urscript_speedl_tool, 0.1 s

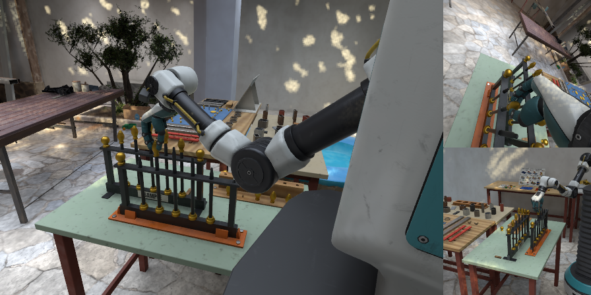R -192 291 722, 2 100 -3, -80 3 60, 15, tips 16 29 124, 24 58 126, 7 61 125, -10 43 56, -22 41 51. Base. Camera 585, 1 38 93, 100 -4 0

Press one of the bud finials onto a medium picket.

speedl(in_tool([0.000, -0.003, 0.007, 0.00, 0.00, 0.00]), a=5)
rq_move(254)
set_thumb([-0.007, -0.062, 0.033])
set_index([0.007, 0.035, 0.015])
set_middle([0.000, 0.030, 0.015])
set_ring([0.000, 0.000, 0.000])
set_little([0.000, 0.000, 0.000])
set_base([0.000, 0.000, 0.00])
